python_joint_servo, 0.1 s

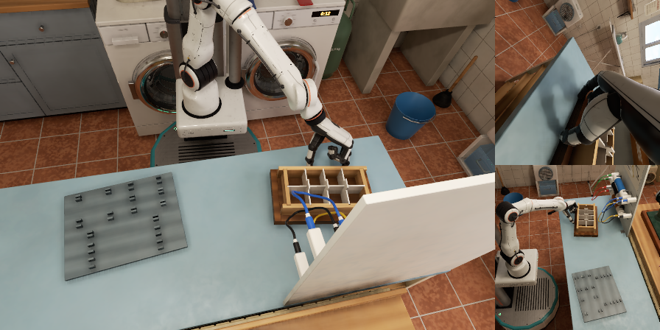R joints -43 5 116 19 21 -79, 491 420 825, 46 -7 -89, 6 100 -4, 68, tips 27 5 177, 21 126 179, 9 62 95, -14 58 85, -30 58 77. Torso joints 313. Camera 1043 23 1733, -54 11 -84, 13 99 5
arm.servo_j([-0.748, 0.092, 2.022, 0.336, 0.367, -1.384])
arm.gripper.move(0.068)
arm.move_thumb(0.027, 0.005, 0.177)
arm.move_index(0.021, 0.126, 0.179)
arm.move_middle(0.009, 0.062, 0.095)
arm.move_ring(-0.014, 0.058, 0.085)
arm.move_little(-0.030, 0.058, 0.077)
torso.move(0.313)

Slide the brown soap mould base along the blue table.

arm.servo_j([-0.745, 0.133, 1.970, 0.302, 0.368, -1.353])
arm.gripper.move(0.071)
arm.move_thumb(0.022, 0.003, 0.177)
arm.move_index(0.022, 0.129, 0.179)
arm.move_middle(0.009, 0.062, 0.097)
arm.move_ring(-0.014, 0.059, 0.086)
arm.move_little(-0.030, 0.057, 0.078)
